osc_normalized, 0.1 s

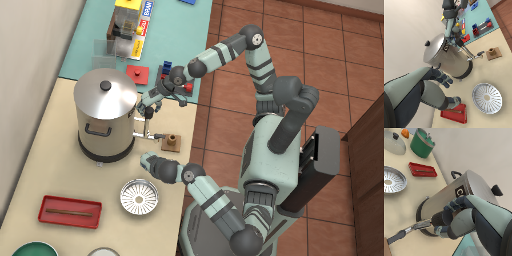R 518 -83 264, -1 0 -100, 88 48 -1, 39, tips 13 14 105, 20 65 105, 5 65 106, -8 34 55. L 447 185 341, 0 0 -100, -70 71 0, 32, tips 12 -17 105, 20 -62 106, 5 -62 105, -8 -34 55. Base. Camera 392 804 1612, -3 -54 -84, -97 -19 15

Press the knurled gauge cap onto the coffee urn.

[0.000, 0.000, 0.000, 0.008, 0.005, 0.329, 0.06, 0.000, 0.000, 0.000, 0.000, 0.000, 0.000, 0.000, 0.000, 0.000, 0.000, 0.000, 0.000, 0.000, 0.000, 0.000, 0.000, 0.000, 0.000, 0.20, 0.000, 0.000, 0.000, 0.000, 0.000, 0.000, 0.000, 0.000, 0.000, 0.000, 0.000, 0.000, 0.000, 0.000, 0.000]
